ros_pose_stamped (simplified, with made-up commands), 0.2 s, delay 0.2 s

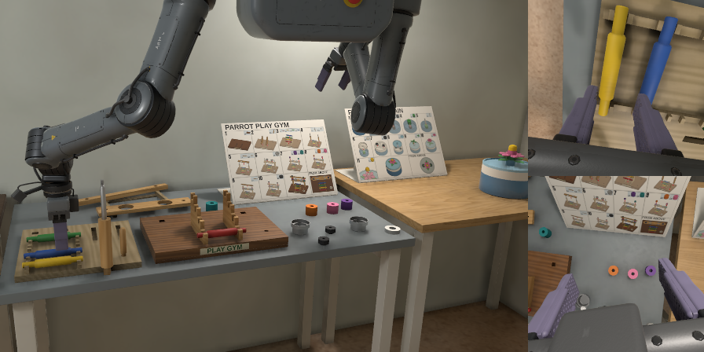R 408 -257 435, 47 17 -87, 34 -94 0, 94. L 163 569 82, -1 0 -100, 100 4 -1, 42. Base. Camera -1145 481 615, 91 -30 -28, -31 -95 3
right_pose: {position: {x: 0.4082, y: -0.2565, z: 0.4346}, orientation: {x: -0.951, y: -0.168, z: -0.255, w: 0.044}}
right_gripper: {position: 0.0940}
left_pose: {position: {x: 0.1629, y: 0.5687, z: 0.0817}, orientation: {x: -0.692, y: -0.722, z: 0.003, w: 0.001}}
left_gripper: {position: 0.0424}
base: {forward: 0.0000, left: 0.0000, turn_left: 0.000}

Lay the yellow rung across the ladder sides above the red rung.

right_pose: {position: {x: 0.4085, y: -0.2567, z: 0.4349}, orientation: {x: -0.951, y: -0.168, z: -0.255, w: 0.044}}
left_pose: {position: {x: 0.1503, y: 0.5932, z: 0.0763}, orientation: {x: -0.695, y: -0.719, z: -0.001, w: 0.001}}
base: {forward: -0.0001, left: -0.0001, turn_left: 0.000}
